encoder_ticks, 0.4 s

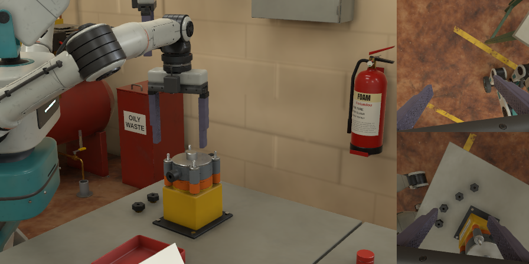R joints 121 13 -102 84 -60 89 -2, 448 -24 155, 0 0 -100, 94 -35 0, 104. L joints 3 136 10 86 136 -102 5, 351 445 296, 0 0 -100, 0 -100 0, 128. Torso joints 229. Camera 484 -1299 572, 1 95 -30, 100 -1 -2
3426,2202,883,3005,1369,3059,2023,104,2076,3594,2160,3032,3597,889,2101,128,229

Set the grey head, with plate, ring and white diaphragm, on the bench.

3480,2314,851,2991,1389,3121,2046,104,2076,3594,2160,3031,3598,889,2101,128,228
